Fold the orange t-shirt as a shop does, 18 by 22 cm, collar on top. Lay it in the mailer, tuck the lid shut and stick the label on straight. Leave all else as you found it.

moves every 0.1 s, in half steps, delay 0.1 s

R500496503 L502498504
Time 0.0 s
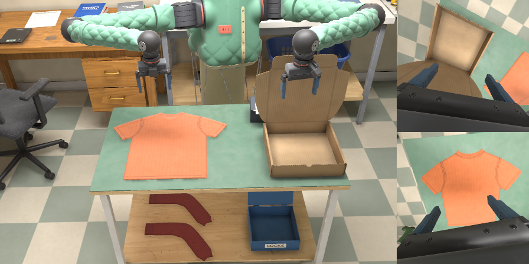C538 R448734618500600500599500515110e353698700 L587720578500600500401500485110e675683668

R502492504 L500492503
R503480502e505482489 L500480503e490490490
R503464502e505464489 L500464503e490472490
R502448504e505452489 L502450504e490460490
R502440504e505452489 L502442504e489456492
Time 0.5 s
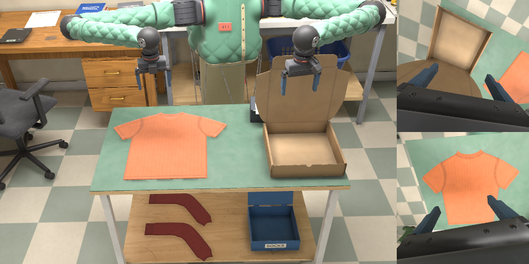C538 R448728618500600500599500515110e353692700 L587714578500600500401500485110e675677668

R500444503e506454487 L503444502e487458491
R502450501e506456487 L503450502e487462491
R502458501e505462489 L502460501e490468490
R502456501e505460489 L500458503e490468490
R500456503e505456489 L500456503e490464490
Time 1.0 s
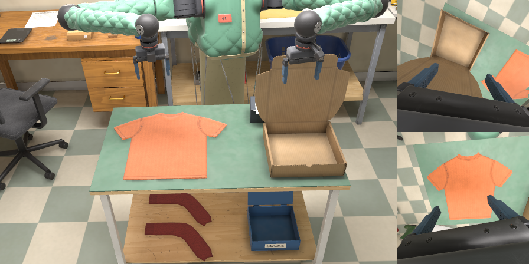C538 R448715618500600500599500515110e354681699 L587702578500600500401500485110e675666668

R502458504e504456491 L502458504e490464490
R502466504e504458491 L502468504e491468491
R503480502 L503480502
R503492502
hold
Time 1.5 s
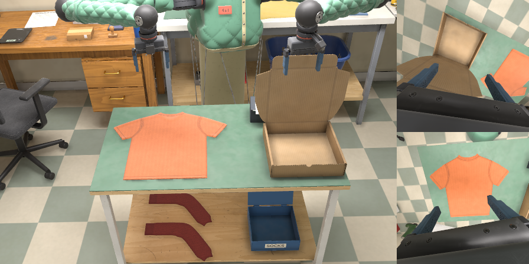C538 R448709619500600500599500515110e353673700 L587695578500600500401500485110e675658668

hold
hold
hold
B500497499
B500492498
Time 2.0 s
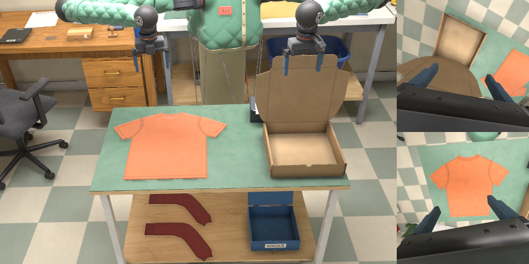C538 R448709619500600500599500515110e353673700 L587695578500600500401500485110e675658668

B500485496
B500477494
B499471492
B499464491
B499460490
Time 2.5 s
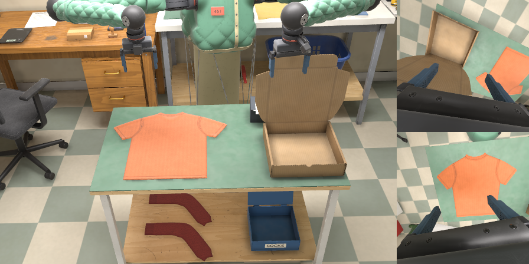C538 R431709619500600500599500513110e338673703 L569695575500600500401500487110e659658663

B499454488
B499451486
B499448486
B499446486
B498445485
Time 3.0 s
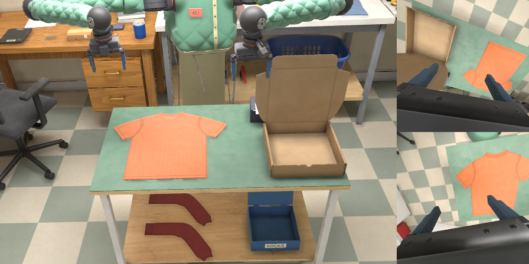C538 R397709621500600500600500508110e309673709 L533695570500600500400500492110e627658654

B498445485
B499446486
B499447486
B499452487
B499455487
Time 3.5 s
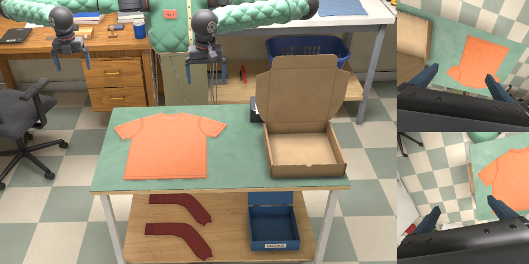C538 R362709625500600500600500503110e278673717 L494695567500600500400500497110e593658646

B499461489
B499466491
B499472493
B500479494
B500486496
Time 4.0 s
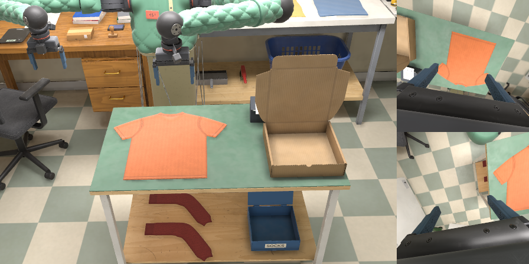C538 R340709628500600500600500500110e259673723 L471695567500600500400500500110e573658643

hold
hold
hold
hold
hold
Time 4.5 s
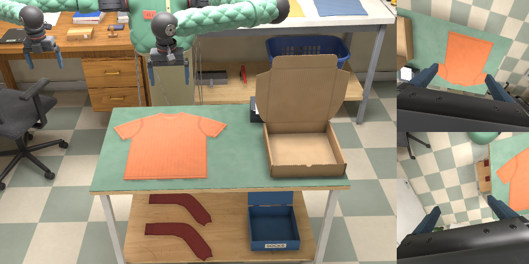C538 R339709628500600500600500500110e257673724 L470695567500600500400500500110e570658642

hold
hold
hold
hold
hold
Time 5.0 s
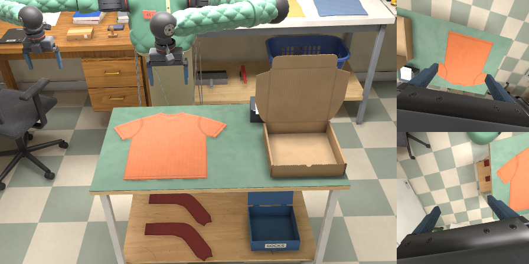C538 R338709628500600500600500500110e257673724 L469695567500600500400500500110e570658642

hold
R509500494500500500460 L504500508500500500460
R518502485500500500460 L507504515500500500460
R530506475500500500460 L511510520500500500460
R538508466500500500460 L514516525500500500460
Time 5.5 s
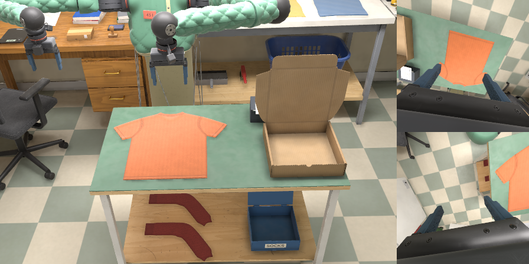C538 R342710625500600500600500500074e259672719 L470697569500600500400500501076e572659643

R550510457500500500466 L517520531500500500464
R558514448 L520524538
R567518439e540484408 L523528543
R576522433e548484400 L526532547
R580524431e556488395 L526534550
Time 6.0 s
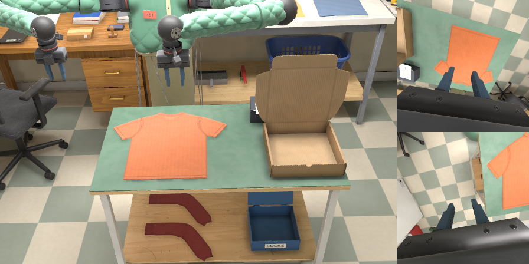C538 R357715610500600501600500499040e268668699 L475704578501600500400501501040e581663647

R581526432e558494399 L526536547
R582526435497500500500e562498401 L526536547
R582526438e569498402 L524536546
R580528441e569500409 L525536544
R582530442 L526538543
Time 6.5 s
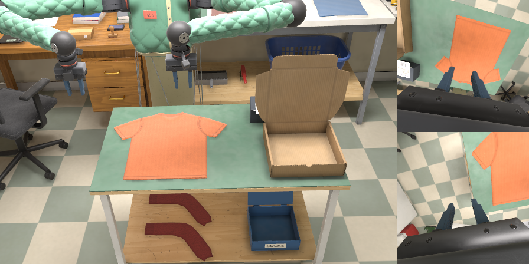C538 R378723593500600500600500499040e283666676 L481715590501600500400501501040e590668653

R583530444 L527540541
R587530446 L526542540
R583532451 L525540537
R585532452e582510425 L525542537499500502500
R583532455 L525542534
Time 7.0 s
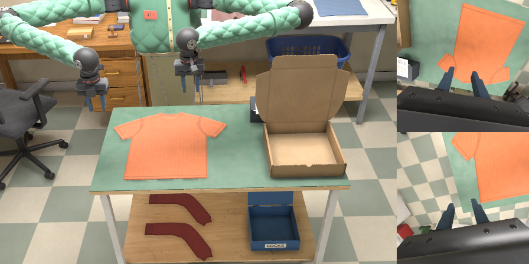C538 R401732578500600501600500500040e301668657 L488726600500600500400500501040e599674660

R583532458 L526540533e520522517
R584534461 L524542532e520522517
R585534462 L524544532e520526517
R586536465 L523546530e516528516
R585536466 L522544528e517524514
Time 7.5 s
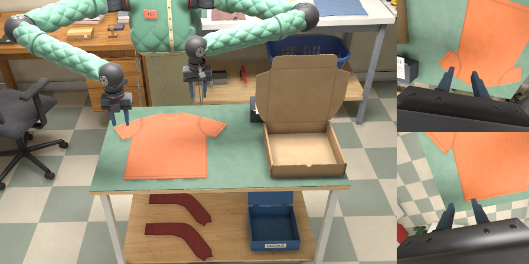C538 R423742567500600500600500499040e322671642 L494738607500600499400500501040e606679666

R585542469 L524548529
R583534468 L522542528
R586546472 L523552530
R587542470 L522548525
R586542472 L522548525
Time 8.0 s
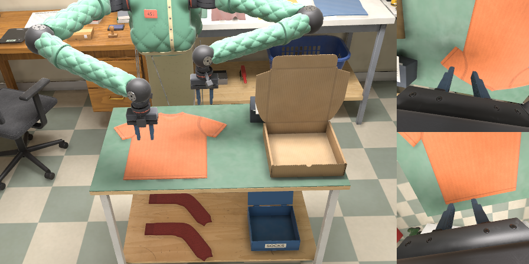C538 R447754559500600500600500499040e344678632 L501752614500600500400500501040e613685673

R586546475 L522550525
R586546477 L523550523
R588548479 L523552523e511522515
R591548478 L524552522e513518516
R587548480e618546485 L525552520
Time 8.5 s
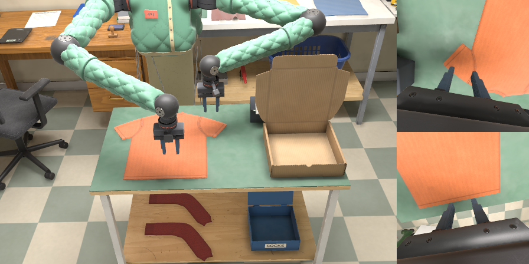C538 R471767552500600501600500499040e369688626 L508767620500600500400500501040e617691679

R579542485e612540490 L520546517
R568538489e604536495 L516540516
R557532491e590538500 L512534514
R548526494 L510528510
R534518497 L507522507
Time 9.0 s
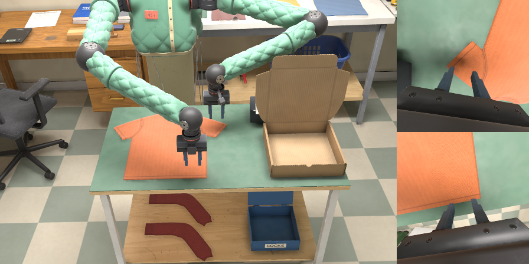C538 R488778549500600501600500499040e390695625 L512778623500600500400500501040e620695683

R524512500 L505514506
R512506501
hold
hold
hold
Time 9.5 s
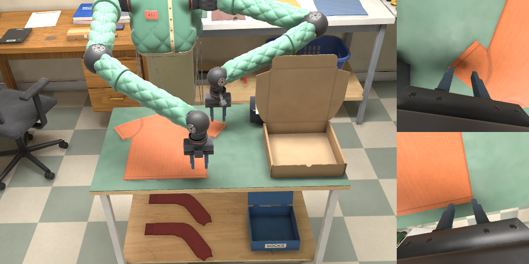C538 R492780548500600500600500499040e394696625 L513780624500600500400500501040e620696684

hold
hold
R498494503
R495492504 L496494502
hold
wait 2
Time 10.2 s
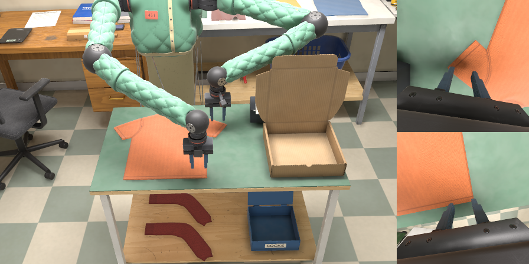C538 R492779548500600500600500499040e393696625 L513779624500600500400500501040e620695684

R500504503 L498504503
R499510502 L499510504
R498518503 L499518504
R498522503 L498524503
R498528503 L497528505
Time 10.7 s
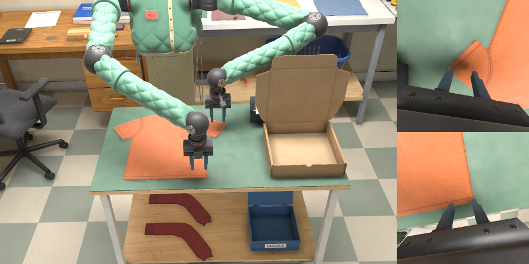C538 R492783548500600500600500499040e394699625 L513783624500600500400500501040e620697683

R499526502 L497526505
R499520502 L498520503
R498514503 L498512503
R498506503 L499506504
hold
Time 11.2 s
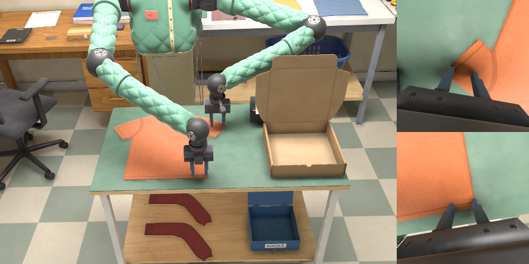C538 R492789548500600500600500499040e395702626 L513789625500600500400500501040e620700683

hold
hold
R498500503 L499500502
R498504503 L499504502
hold
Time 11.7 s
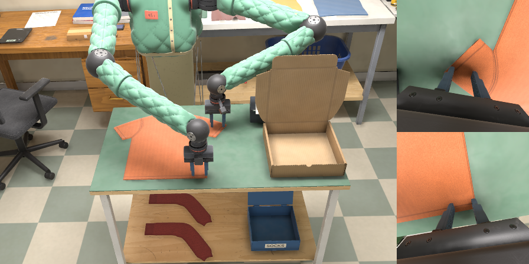C538 R492790548500600500600500499040e395702626 L513790625500600500400500501040e620700683

hold
hold
R499500502 L499500502
R499502502 L497502500
L497502500
hold
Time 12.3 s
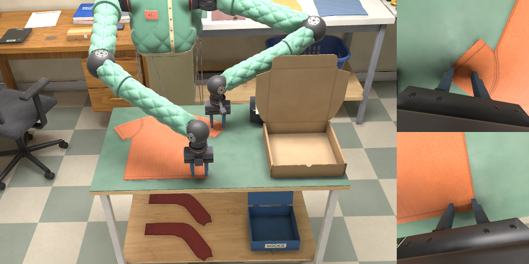C538 R492790548500600500600500499040e396703626 L513790625500600500400500501040e619700683

hold
hold
R496500502500500500490 L496500502501500498490
R493500503
R493500503 L493500503
R493500503 L493500503
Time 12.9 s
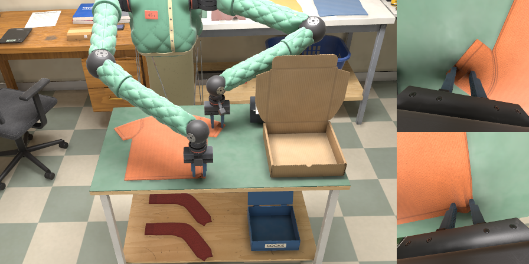C538 R491790548500600500600500499030e395703626 L512790625501600500400501501030e619700682

hold
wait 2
R495500504500500500490 L495500504499500502490
R493500503 L493500503
R490500503 L493500503
R492502501 L493502503
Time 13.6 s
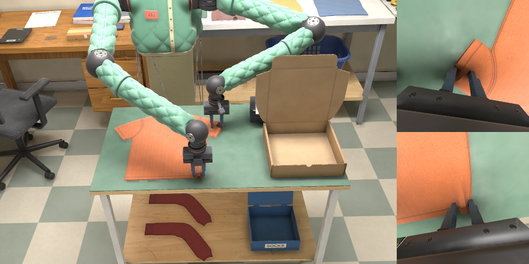C538 R491790548500600500600500499020e394702626 L512790625500600500400500501020e618701682

L493500503
hold
hold
hold
R493500503500500500490 L496500502502500501490
R493500503500500500490 L494500501502500501490
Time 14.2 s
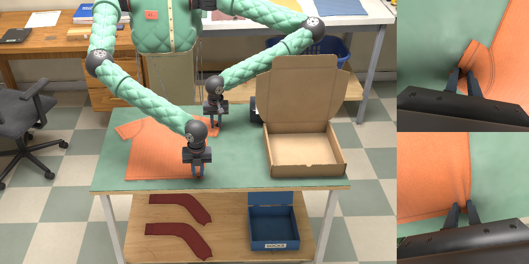C538 R490790548500600500600500499020e394702626 L511790625500600500400500501020e618701681

R492502501500500500490 L493500503
hold
hold
L496502502
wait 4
R493500503500502500495 L496500502500502500495
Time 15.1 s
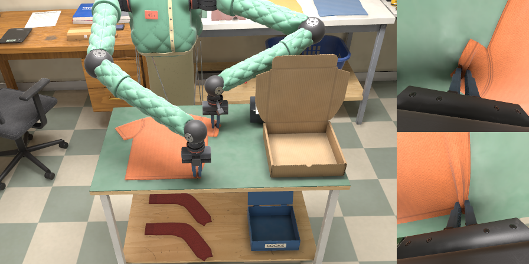C538 R490790548500600500600500500010e394702626 L510790625500600500400500500011e618701681

R493500503500502500495 L495500504500502500495
R493502503500500500495 L493502503500500500495
hold
R494502501
R493502503 L495500504
hold
